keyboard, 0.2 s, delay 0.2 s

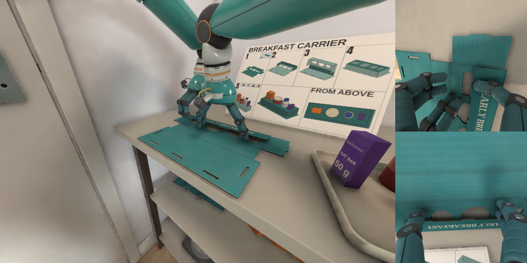R 68 158 357, 15 96 22, -79 -2 62, 126, tips 0 -75 146, 12 73 147, -12 74 147. L -17 161 443, -21 95 -24, 61 32 73, 42, tips 0 29 128, 12 -30 130, -12 -30 130. Base. Head 34 25. Camera 176, 0 43 90, 100 0 0

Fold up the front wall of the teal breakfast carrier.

R> x10 L> d5 r17 w7 z6
